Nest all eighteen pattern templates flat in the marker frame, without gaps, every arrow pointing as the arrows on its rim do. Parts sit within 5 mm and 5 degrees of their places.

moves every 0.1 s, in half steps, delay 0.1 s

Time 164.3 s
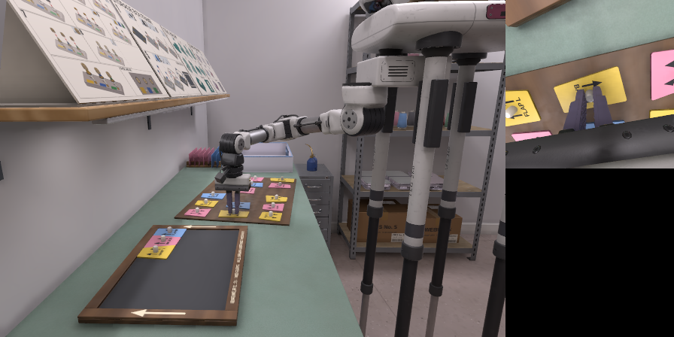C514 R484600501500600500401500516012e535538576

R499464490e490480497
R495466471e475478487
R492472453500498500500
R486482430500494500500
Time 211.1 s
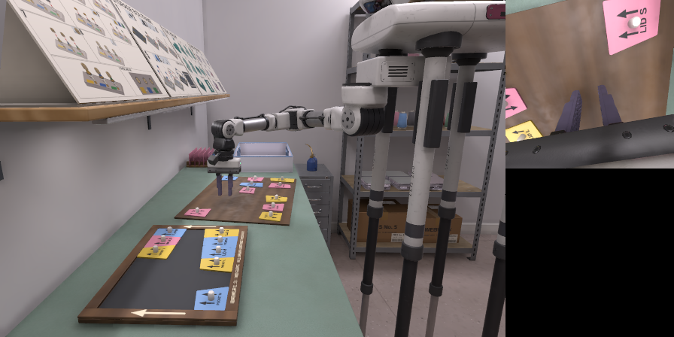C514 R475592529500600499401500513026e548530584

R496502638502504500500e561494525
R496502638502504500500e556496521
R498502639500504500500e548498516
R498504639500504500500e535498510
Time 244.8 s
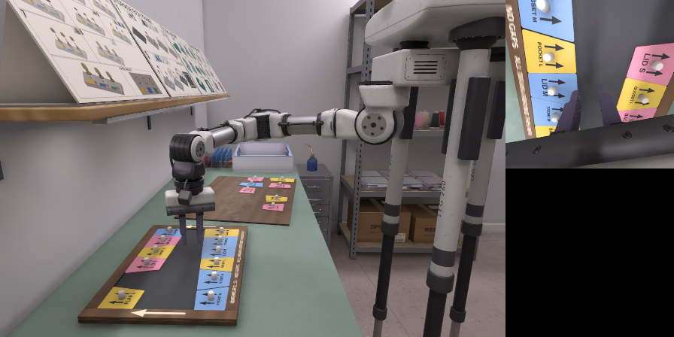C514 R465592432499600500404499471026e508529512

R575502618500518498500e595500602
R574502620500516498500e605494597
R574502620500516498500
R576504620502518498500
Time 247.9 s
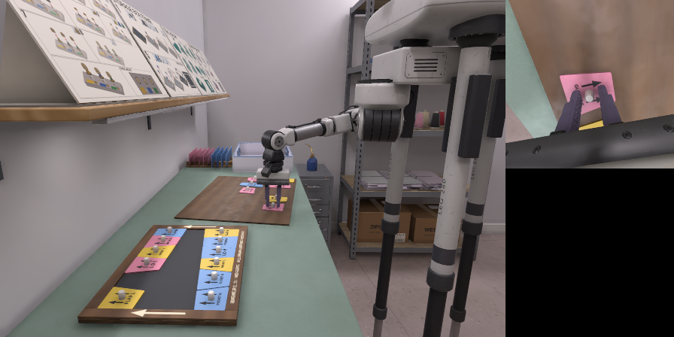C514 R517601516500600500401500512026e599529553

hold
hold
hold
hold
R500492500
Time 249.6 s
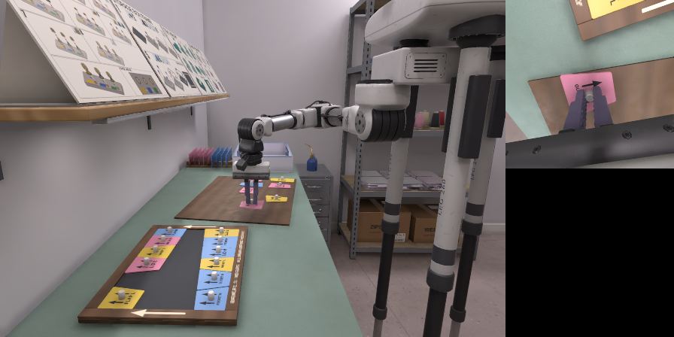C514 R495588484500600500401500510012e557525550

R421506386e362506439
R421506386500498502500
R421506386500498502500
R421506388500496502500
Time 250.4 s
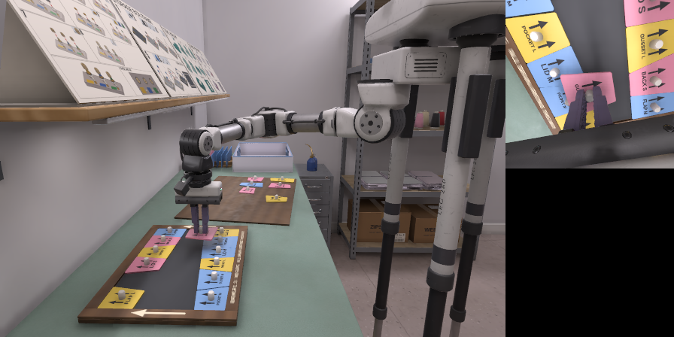C514 R464591439501600501400500506012e513528520

R422506394e441504388
R425506400498498502500e449504385
R431506407e461502391
R439506420500498502500
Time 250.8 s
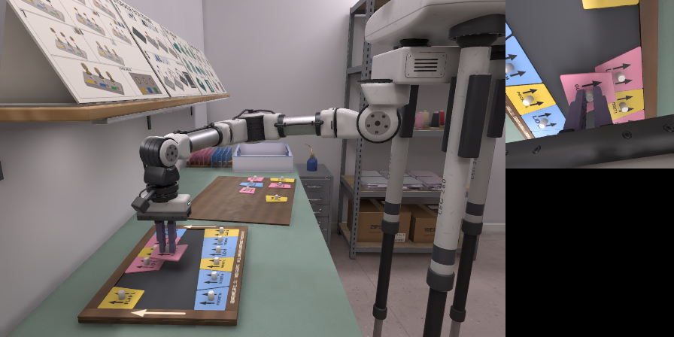C514 R449592417501600500400501504012e500529495

R449506436
R463504455
R475502473
R485500488
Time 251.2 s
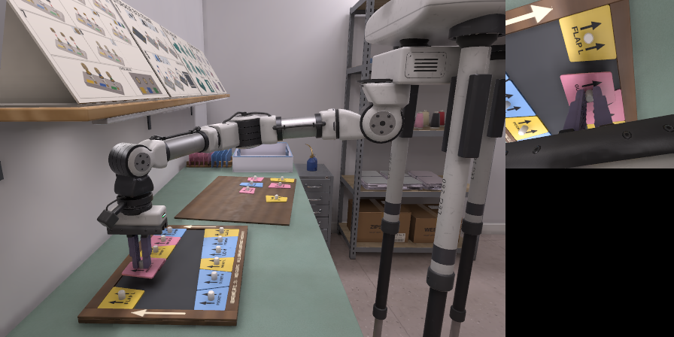C514 R439593403500600501400500504012e495530475

R493500495
hold
hold
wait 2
R500508500500498500500
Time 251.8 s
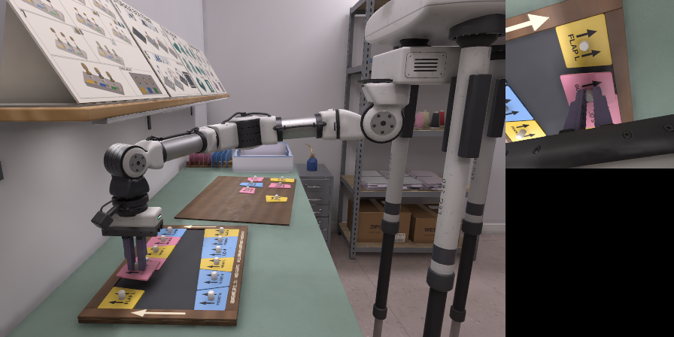C514 R438593402500600500400500504012e495530474

R500516500
R500522500
R498522500498500500500
R500518500
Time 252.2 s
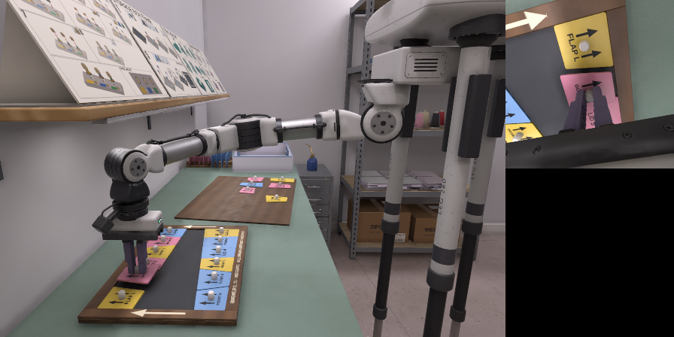C514 R438597402500600500400500503012e495532473

R500514500
R498508500
R494504501
R492502501
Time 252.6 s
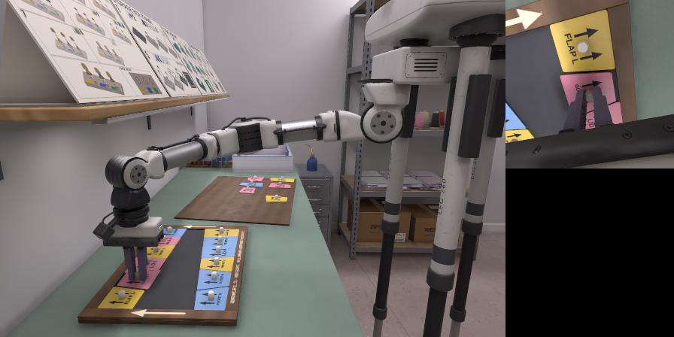C514 R438599402500600500400500503012e495533473

R492500499
hold
hold
hold
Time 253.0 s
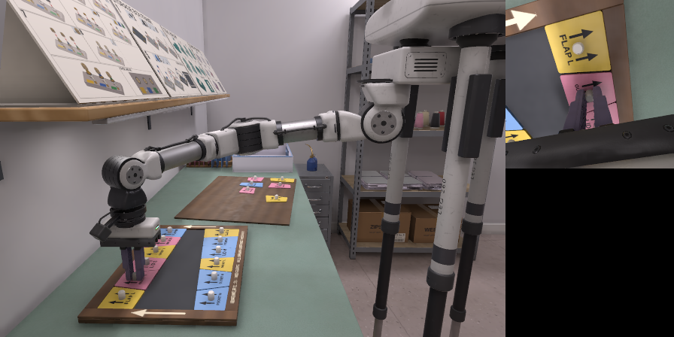C514 R437599402500600500400500503012e495533472

R500500502500500500514
hold
hold
hold
hold
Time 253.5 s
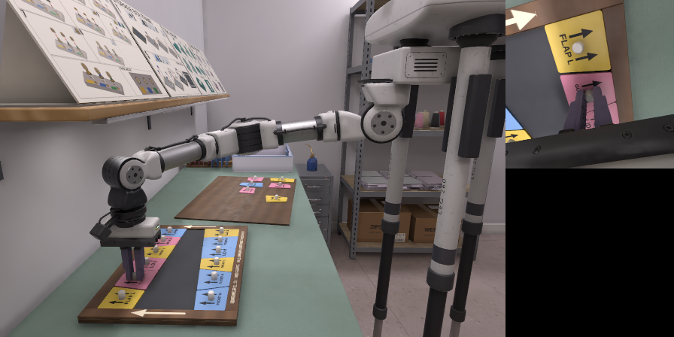C514 R437599403500600500400500503021e495533472

hold
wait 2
R500492498
R500482500e498482502
R502474502
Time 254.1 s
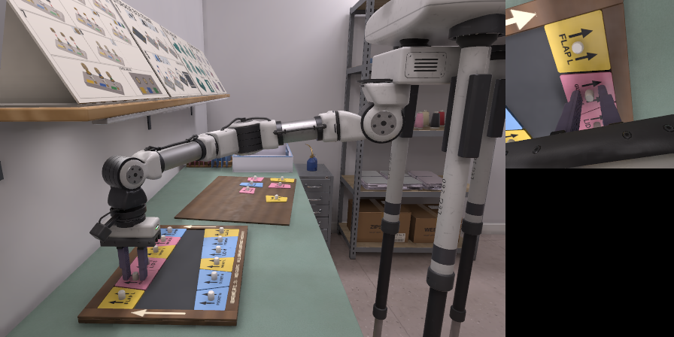C514 R437598402500600500400500503026e495532472

R503470510
R509474525
R515478546
R524484569
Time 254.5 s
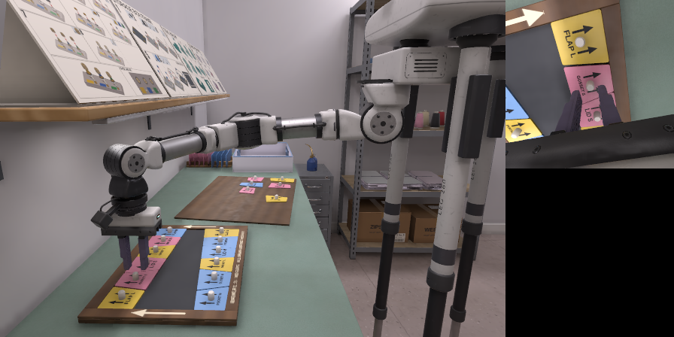C514 R438593406500600500400500503026e495529479

R531492590500502500500e523492597
R538500607
R542502618500504498500
R546504624500504498500e553504613
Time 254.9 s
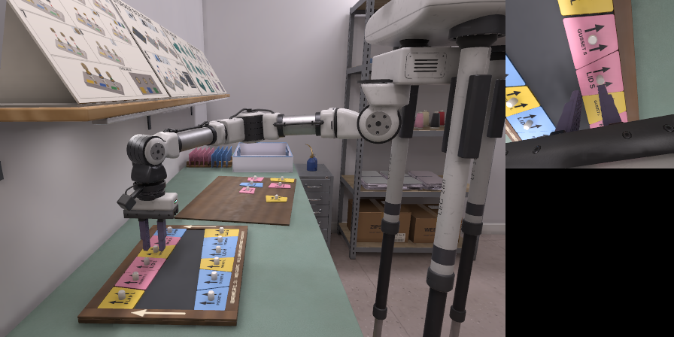C514 R445591426499600500400499504026e502529501

R547506630502504498500e563498612
R547506632502504498500e572500607
R547506632500504498500e580500602
R547506632500506500500e585496595
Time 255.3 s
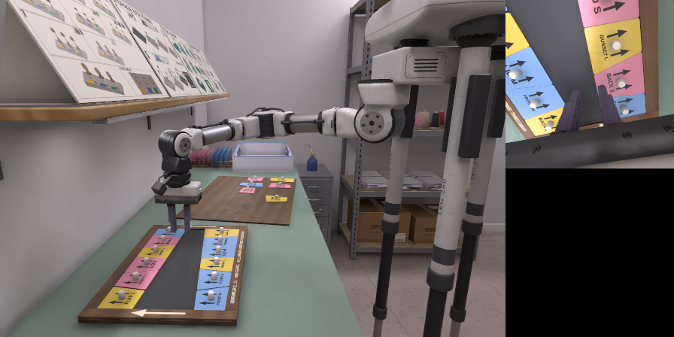C514 R453592449500600500400500507026e512529519

R549504631
R549504631500504498500
R547502630500506498500e595494568
R547502630e598492560
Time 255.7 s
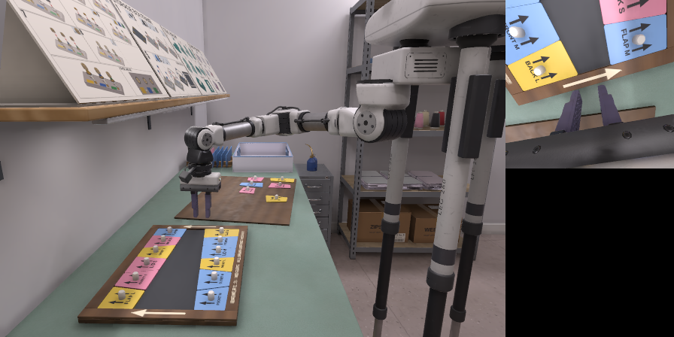C514 R464593481500600500401500511026e537528541

R547500630502504500500e595492550
R547500630502506500500e599494544
R547502630500506498500e594494535
R549502631500504498500e587498527
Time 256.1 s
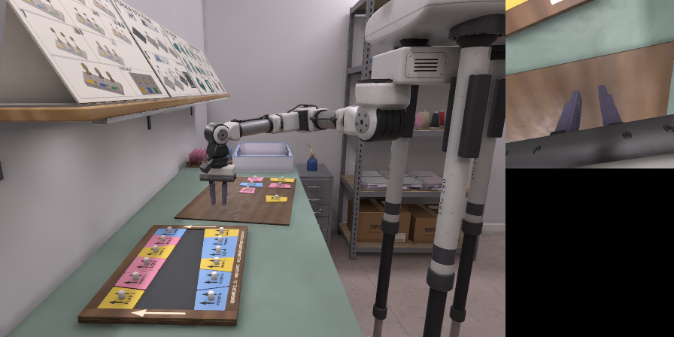C514 R474593508499600500401499515026e557527550

R547500630500504500500e588492523
R547500630502506500500
R547502629
R546502622500504500500e562498505
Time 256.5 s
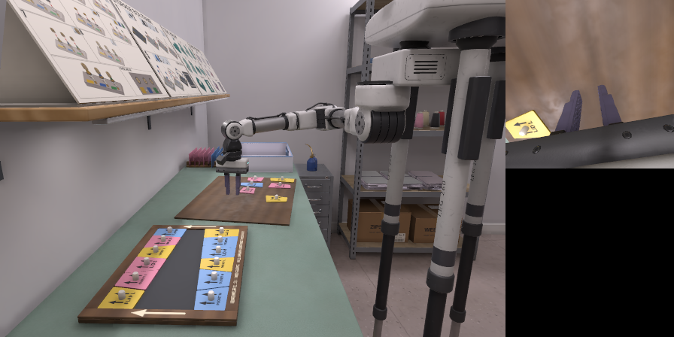C514 R484593535500600500402500518026e574527554

R543504616500504500500e548494504
R538504603
R532506586502502500500
R521500561502502500500
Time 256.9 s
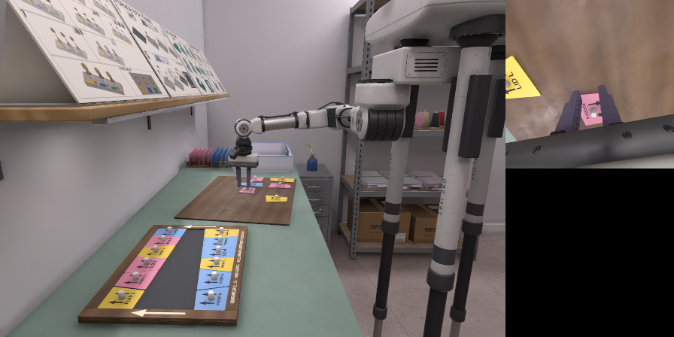C514 R491594556500600500402500520026e582526555

R515502540
R508502521
R503502508
R500500502
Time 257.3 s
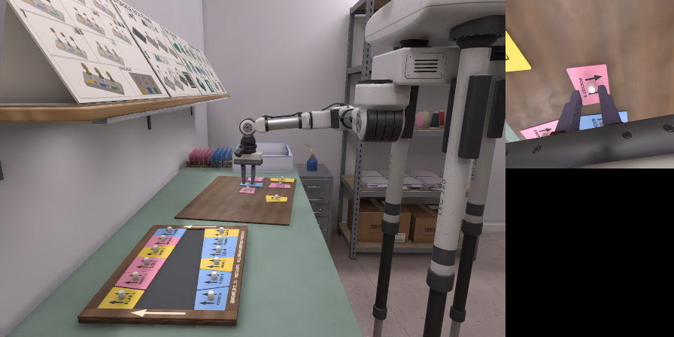C514 R495595566500600501402500520026e585527555

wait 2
R500500500
R500502500
R498508500498500500500
R494516499498500498500
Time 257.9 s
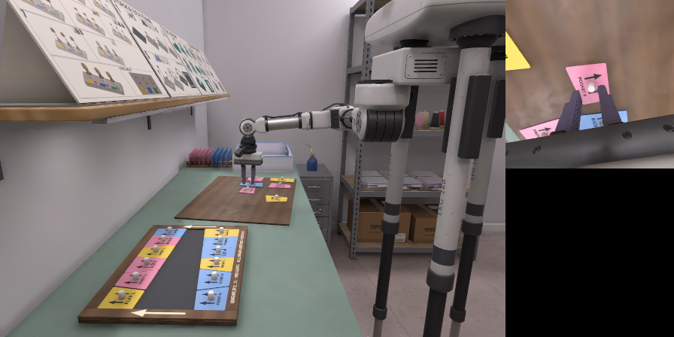C514 R495595566500600500402500521026e584528555

R494522499
R498526500
R500522500e496506500
R500516502e498500500
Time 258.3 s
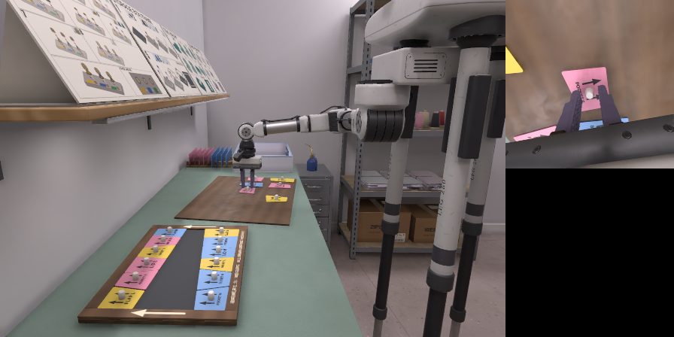C514 R494600566501600500402501521026e583530554

hold
hold
hold
R502500500500500500474
hold
